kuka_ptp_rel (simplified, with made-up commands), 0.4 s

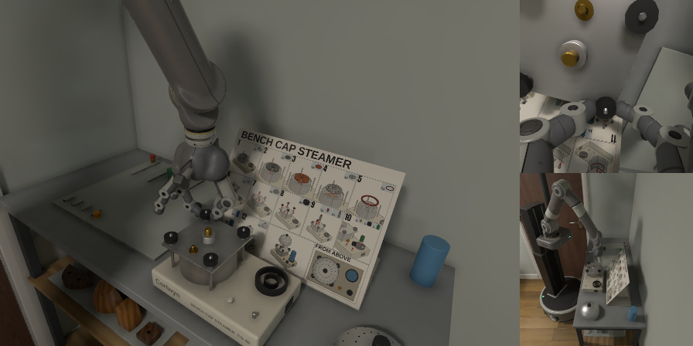R joints 9 29 12 123 -12 28 -130, 523 36 940, 8 7 -99, -62 78 1, 20, tips 0 -24 175, 30 100 174, 0 19 177, -30 100 175. Torso joints 833. Base. Camera 282 -511 1342, 51 73 -45, 84 -54 7

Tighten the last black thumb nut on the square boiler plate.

PTP_REL {A1 -5.76, A2 -0.59, A3 -5.41, A4 0.49, A5 2.49, A6 -1.01, A7 15.15}
GRIP(5.3)
SET_index({index_x 0.0, index_y -3.2, index_z 0.9})
